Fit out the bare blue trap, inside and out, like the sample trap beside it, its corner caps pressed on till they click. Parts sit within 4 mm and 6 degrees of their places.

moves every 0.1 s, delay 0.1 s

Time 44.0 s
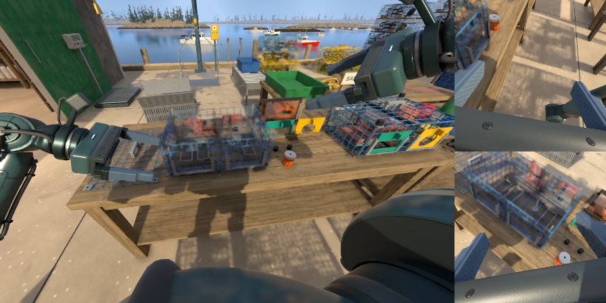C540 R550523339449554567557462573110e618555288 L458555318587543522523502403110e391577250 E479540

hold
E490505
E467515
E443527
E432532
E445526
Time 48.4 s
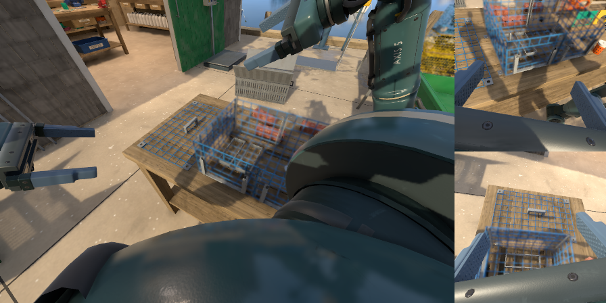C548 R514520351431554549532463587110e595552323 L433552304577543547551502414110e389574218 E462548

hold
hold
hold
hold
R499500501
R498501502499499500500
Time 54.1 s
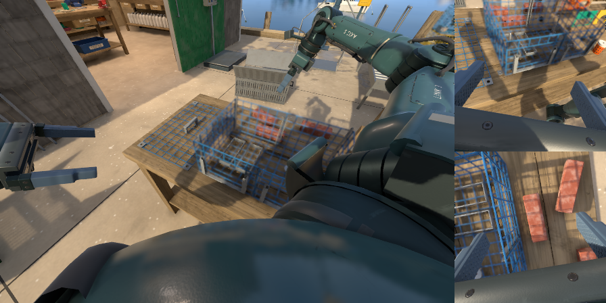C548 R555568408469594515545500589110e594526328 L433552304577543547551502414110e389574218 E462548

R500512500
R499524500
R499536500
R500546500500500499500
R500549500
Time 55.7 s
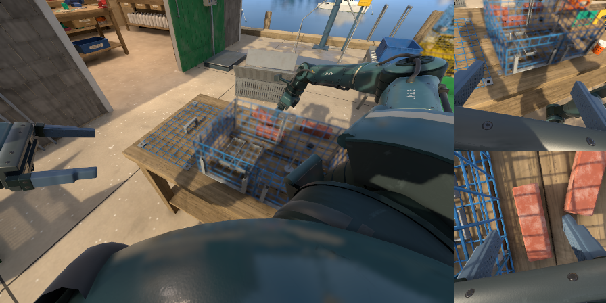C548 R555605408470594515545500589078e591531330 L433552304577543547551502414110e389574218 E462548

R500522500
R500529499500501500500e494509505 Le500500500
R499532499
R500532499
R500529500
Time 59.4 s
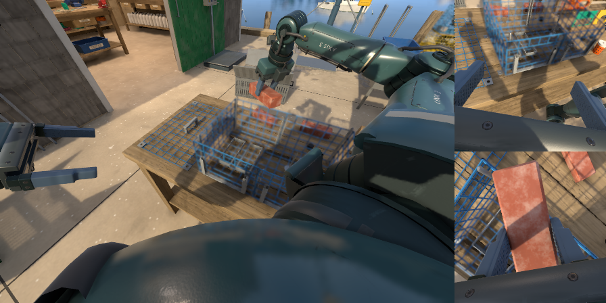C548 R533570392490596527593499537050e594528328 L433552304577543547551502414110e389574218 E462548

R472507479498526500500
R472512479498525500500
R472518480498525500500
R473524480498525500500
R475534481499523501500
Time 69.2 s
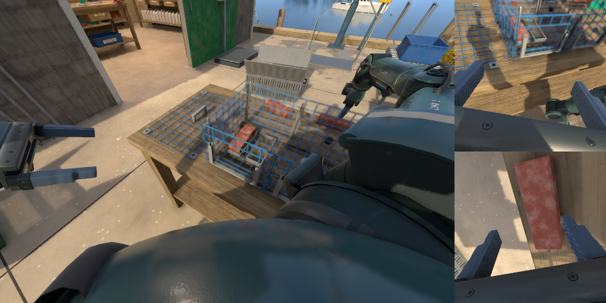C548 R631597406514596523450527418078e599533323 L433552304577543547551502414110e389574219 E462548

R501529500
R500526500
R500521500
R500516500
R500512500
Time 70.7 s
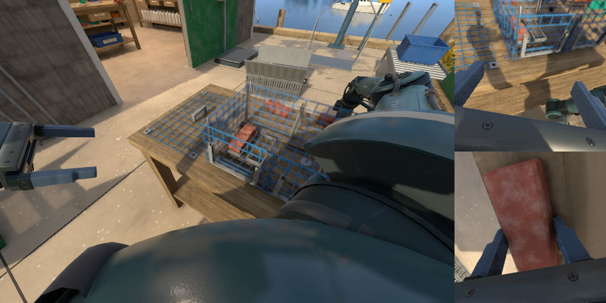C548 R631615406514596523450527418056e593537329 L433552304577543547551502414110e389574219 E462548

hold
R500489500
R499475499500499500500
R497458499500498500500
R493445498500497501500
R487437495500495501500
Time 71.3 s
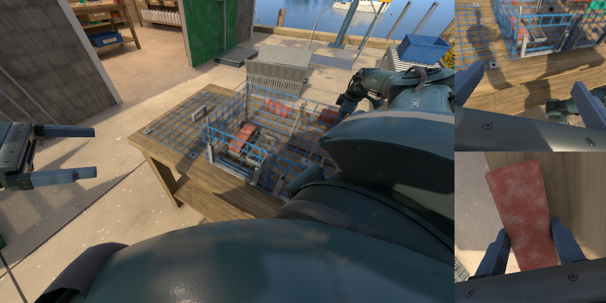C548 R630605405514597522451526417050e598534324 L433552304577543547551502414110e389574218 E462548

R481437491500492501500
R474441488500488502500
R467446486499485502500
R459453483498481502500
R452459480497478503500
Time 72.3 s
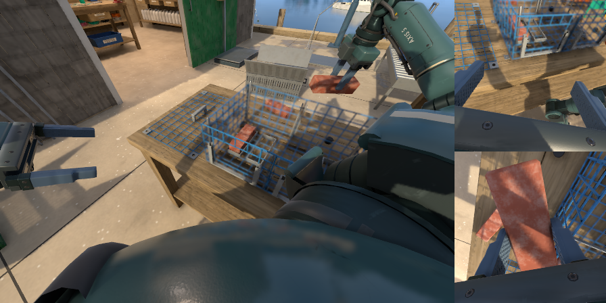C548 R591557387495599516508516402050e607535312 L433552304577543547551502414110e389574218 E462548

R440494471495472501500
R440500471494472500500
R441506471494473500500
R445515472495474500500
R450523475496475499500
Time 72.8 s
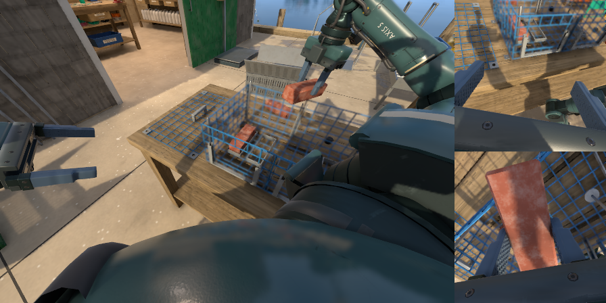C548 R560556371490600502555507417050e605533315 L433552304577543547551502414110e389574218 E462548

R456533478496479499500
R462541481496482499500
R472549484497486499500
R479554488498490500500
R487553492498494500500
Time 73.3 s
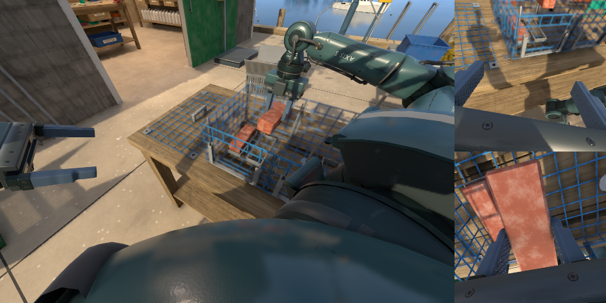C548 R538577360494600493581501442050e602532320 L433552304577543547551502414110e389574218 E462548

R493547495499496500500
R496535496499498500500
R498523497499499500500
R499511499
hold
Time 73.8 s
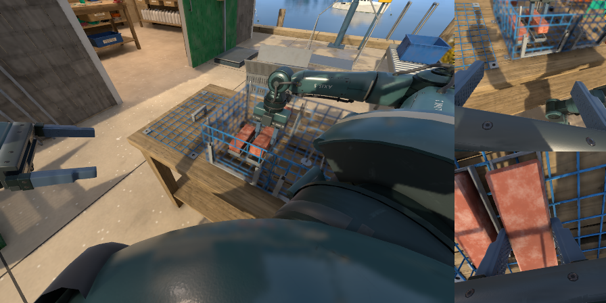C548 R535599358495599491585499448050e600533322 L433552304577543547551502414110e389574218 E462548

hold
hold
hold
R500500500
R500504500
R501507502
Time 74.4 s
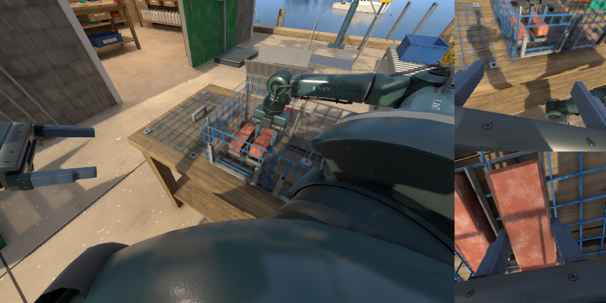C548 R535601358495599491585499448050e599533322 L433552304577543547551502414110e389574218 E462548

R502509503501500500500
R501508502503500499500
R500506499504500498500
R499505498505500496500
R499505497505500496500
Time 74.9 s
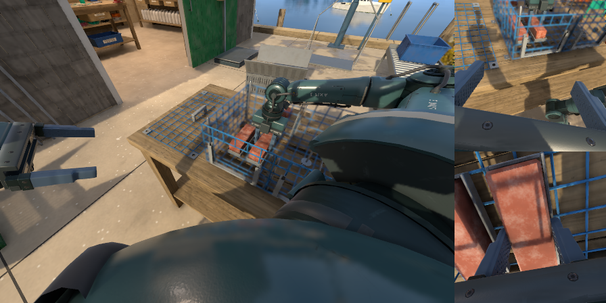C548 R535606359497600496585500448050e599533323 L433552304577543547551502414110e389574219 E462548

R499503498
R500502499500500500500
hold
hold
R500498500
hold
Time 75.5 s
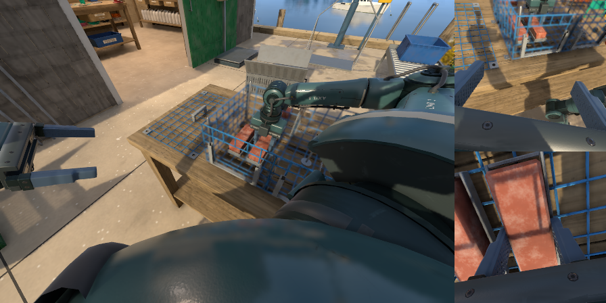C548 R535607358500600500585500448050e599534323 L433552304577543547551502414110e389574219 E462548

hold
hold
R500500500500500500518
hold
hold
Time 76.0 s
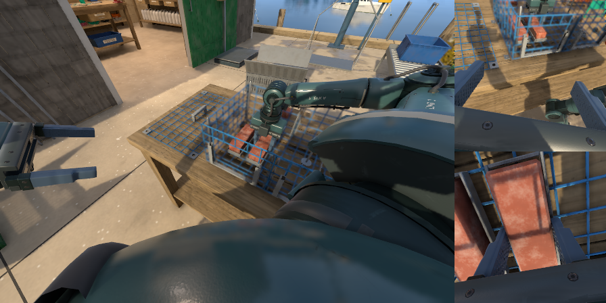C548 R535607358500600500585500448056e599534323 L433552304577543547551502414110e389574219 E462548

hold
hold
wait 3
R500490500
R500478500
R501463501
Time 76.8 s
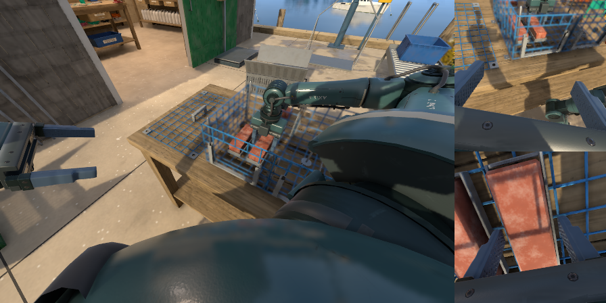C548 R535605358500600500585500448068e599533323 L433552304577543547551502414110e389574218 E462548

R503450503501498500510
R509445507501495499500
R516446513502492498500
R523452520504488498500
R529459526505485498500
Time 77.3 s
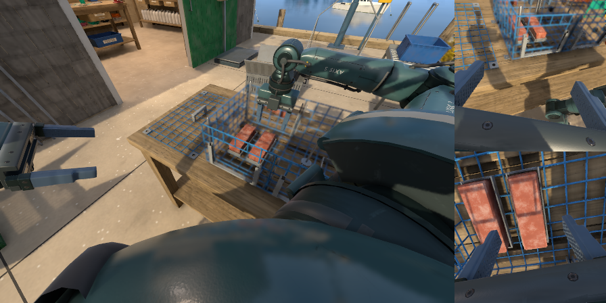C548 R539579362501600502589500454078e601532320 L433552304577543547551502414110e389574219 E462548

R536468532506482497500
R541476536507479497500
R544484539508477498500
R545490541509476499500
R545496541509476500500
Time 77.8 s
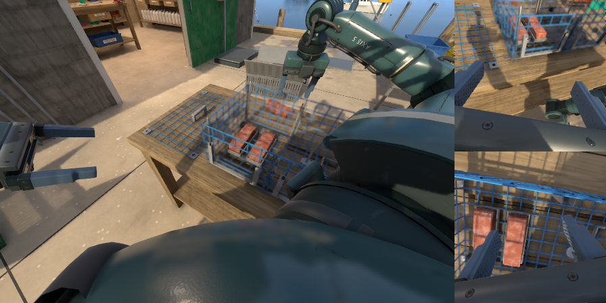C548 R558563380501599515599500488078e604531317 L433552304577543547551502414110e389574219 E462548

R545502541509476500500e504503496
R545507541510476501500e502503499
R543512540509477501500e499501503
R540520538509478502500e495499508
R536528535508479503500
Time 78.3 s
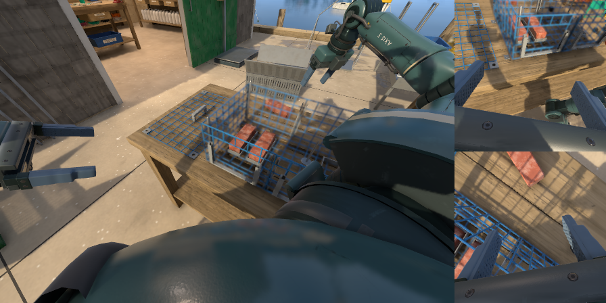C548 R583564402489595528594501533078e605532316 L433551304577543547551502414110e389574219 E462548

R530537529506483502500
R524543523505487502500
R516545516504492501500
R510542510503495500500
R505533505
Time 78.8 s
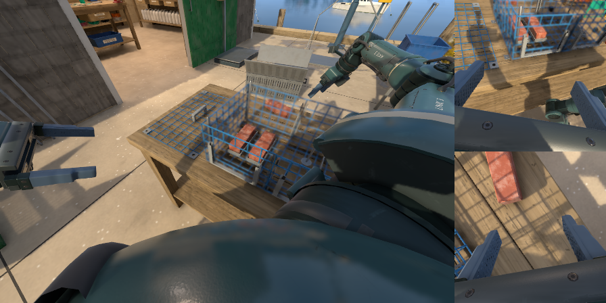C548 R598584416475591532581501559078e598532324 L433551304577543547551502414110e389574219 E462548

R502523502
R500512500
hold
R500500500
hold
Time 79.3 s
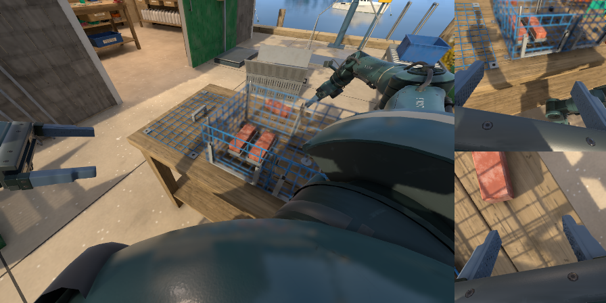C548 R599595417475591533580500560078e595534327 L433551304577543547551502414110e389574219 E462548

B501500500
B508503500
B521508500
B535513500
B546517500
B551519500
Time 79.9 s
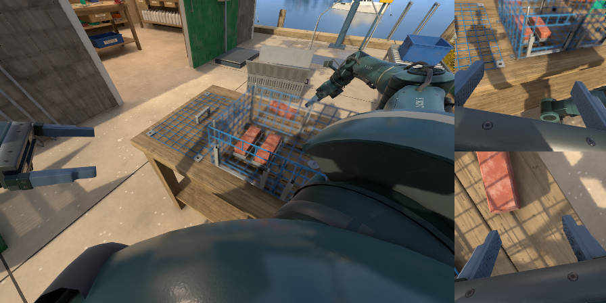C548 R599594418474591533580500560078e595534327 L433551304577543547551502414110e389574219 E462548

R500500500 B550519500
B544516500
B534512500
B520507500
hold
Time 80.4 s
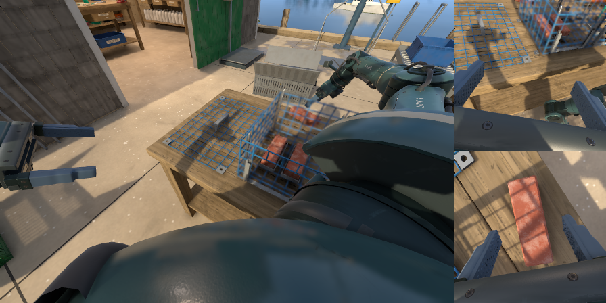C548 R599595417475591533580500560078e595534327 L433552304577543547551501414110e390574218 E462548

hold
hold
hold
hold
hold
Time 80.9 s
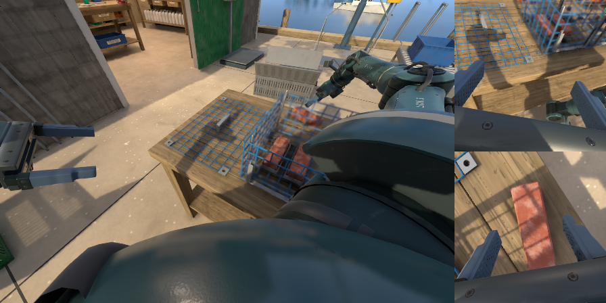C548 R599594417475591533580500560078e595534327 L433551304577543547551502414110e389574219 E462548

R500510500
R500521501
R500527502
R500527502
R499524500
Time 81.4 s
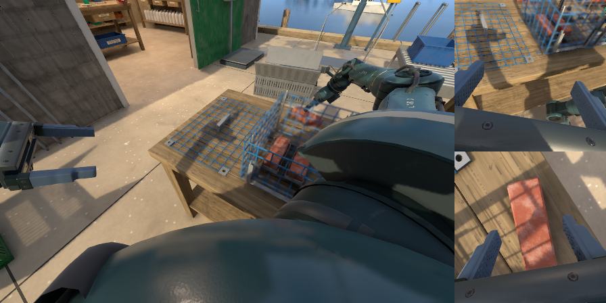C548 R599602418475591533580500560078e593537329 L433551304577543547551502414110e389574219 E462548

R500520500
R500516500
R500511500500499500500
R500505500
hold
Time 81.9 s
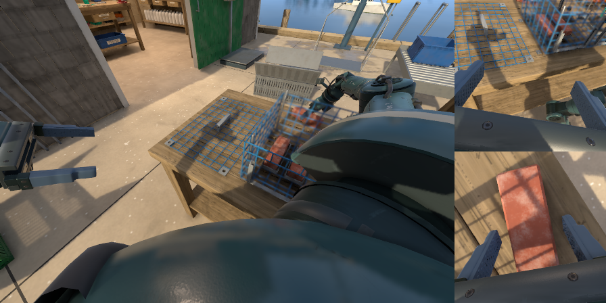C548 R599612418474591533579501561078e588542332 L433551304577543547551502414110e389574219 E462548

R500500500
R500500500500500500462
hold
hold
hold
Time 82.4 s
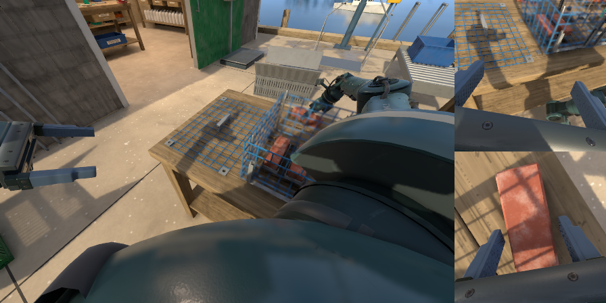C548 R599613418474591533579501561065e588542332 L433551304577543547551502414110e389574219 E462548

hold
hold
hold
hold
R499490502500501500500
R497478505500502500500
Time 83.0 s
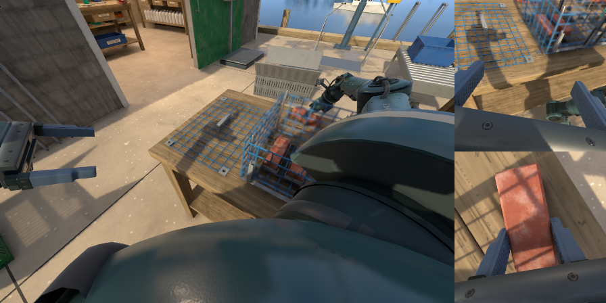C548 R599613418474591532579501561050e588542332 L433551304577543547551502414110e389574219 E462548

R489467513500507500500
R479462521500512500500
R468465526499516500500
R460470526499519500500
R452474521499520500500
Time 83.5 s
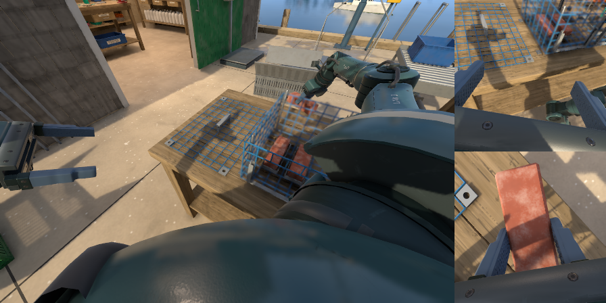C548 R588596428483592535590501543050e586536334 L433551304577543547551502414110e389574219 E462548

R449477514499520500500
R447480505499519500500
R445483498499518500500e491489505
R444484493499517501500e489489507
R444486488499516501500e488488506
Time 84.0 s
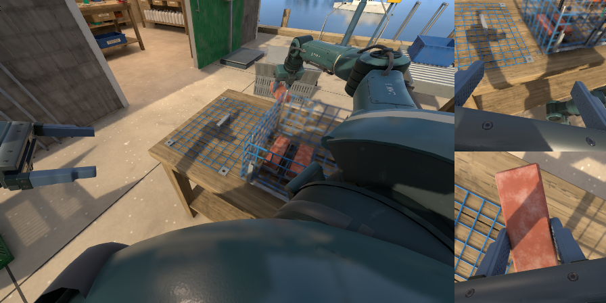C548 R559586432497593537600500508050e579530338 L433551304577543547551502414110e389574219 E462548

R445488484499516501500e487491506
R446489481498515501500e483494508
R447490478498514501500e481492508
R447491476499513500500
R447492474499512500500
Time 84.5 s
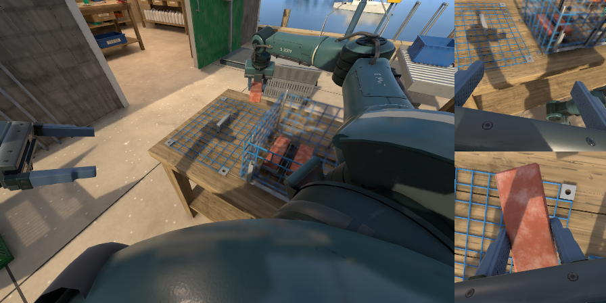C548 R529581422507594534598500480050e571525342 L433551304577543547551502414110e389574219 E462548

R448493472499512501500
R449495471499511501500
R449497470499511501500
R450500469499511500500
R452501469499510500500e467495504
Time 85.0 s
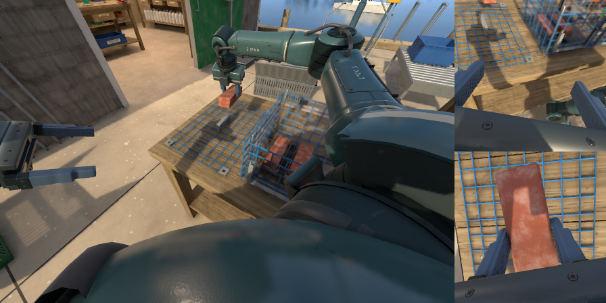C548 R501579406514594530591500459050e557523346 L433551304577543547551502414110e389574219 E462548

R458504472500508501500e470496503
R465507477500506501500e474501502
R477511484499504500500e481504501
R487511491500503500500e489502500
R495505496
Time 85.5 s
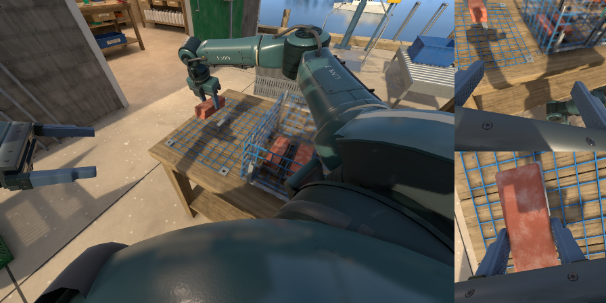C548 R483584394517595527585499448050e542523347 L433551304577543547551502414110e389574219 E462548

hold
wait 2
R500498500
R500496500 L500498500
R500492500e501494500 L500493500e500494500
R500485499e501486500 L500487499e500487500
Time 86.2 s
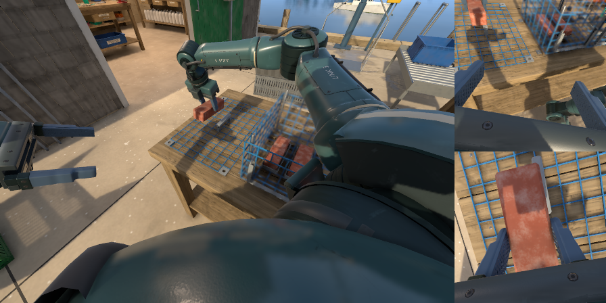C548 R482585393517595527585500447050e540523347 L433551304577543547551502414110e389574219 E462548

R501478499e501480500 L500481499e500481500
R500473499e501477500 L500476499e499478501
R500472500e500477500 L500474500e499477502
R500476500e500479500 L501478499e500479501
R500478500e500479500 L500480499e500480500
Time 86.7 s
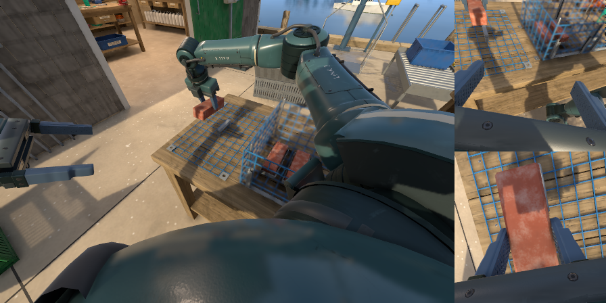C548 R482583393517595527585500448050e541522347 L433549304577543547551502414110e389573219 E462548

R500479499e500480500 L500481500e500480500
R499478499e500479500 L500480500e500480500
R500479499e500479500 L500481499e500480499
R500478500e500479500 L500480499e500480500
R500478500e500480500 L500480499e500480500
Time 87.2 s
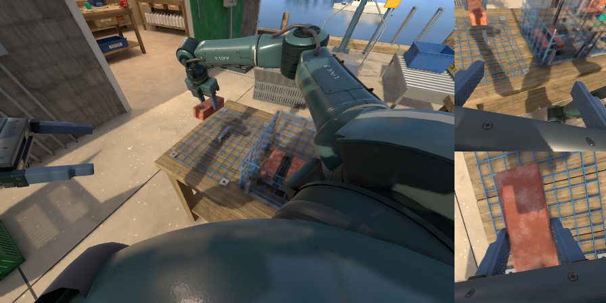C548 R482584393517595527585500447050e540522347 L433550304577543547551502414110e389573219 E462548

R500478499e500480500 L500480500e500480500
R500479499e500479500 L500480500e500480500
R500481499e500480500 L500483499e501482499
R500487500e500484500 L500489499e502486497
R500494499
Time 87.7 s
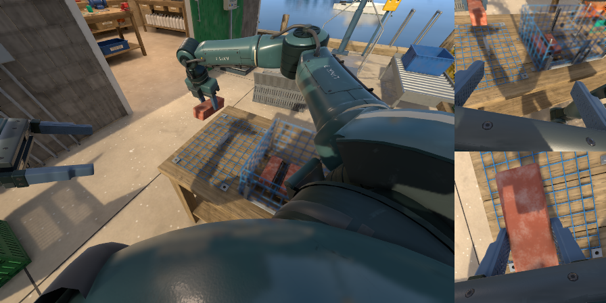C548 R482584393517595527585500447050e540523347 L433550304577543547551502414110e389573219 E462548

hold
hold
hold
hold
B499500500
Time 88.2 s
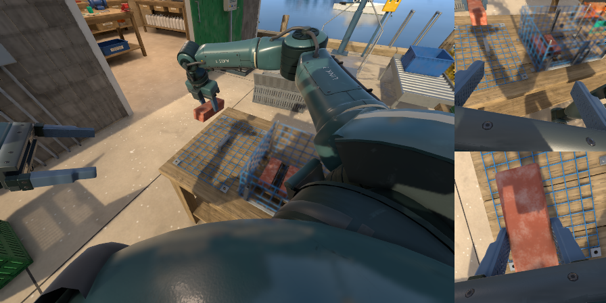C548 R482586393517595527585500447050e540523347 L433552303577543547551502414110e389574218 E462548

B496498500
B490496500
B483494500
B477492500
B471490500
